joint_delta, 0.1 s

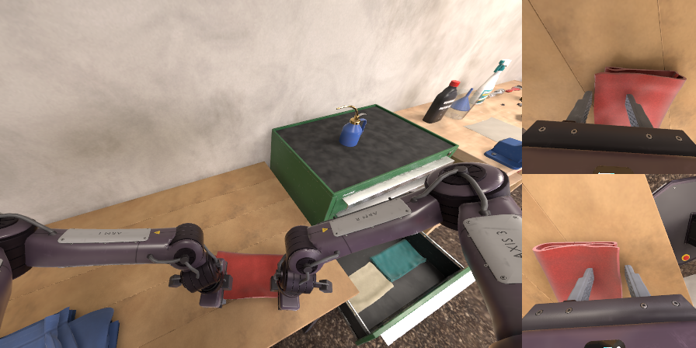R joints 85 24 -123 117 -55 -27 88, 339 -62 807, 15 8 -99, -99 4 -15, 50. L joints 70 44 -106 119 -61 -32 65, 343 114 807, 13 -10 -99, 99 -3 14, 54. Torso joints 760. Base. Head 0 43. Camera 138 1 1476, 73 0 -69, 0 -100 0

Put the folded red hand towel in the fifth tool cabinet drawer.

R499500500498501500499500 L499501500500502499498500 B500500500
